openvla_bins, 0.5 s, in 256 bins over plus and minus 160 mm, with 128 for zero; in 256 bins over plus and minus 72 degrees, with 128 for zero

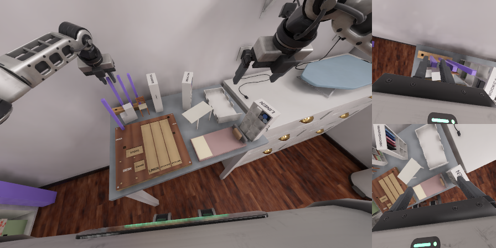R 214 -141 384, -3 29 96, 100 -7 5, 110. L -354 -201 571, -12 29 95, 94 -27 20, 29. Base. Head -5 53. Camera 539, 0 -60 -80

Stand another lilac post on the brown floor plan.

128 128 128 128 128 128 255 127 136 143 128 128 128 1 128 128 128 128 128
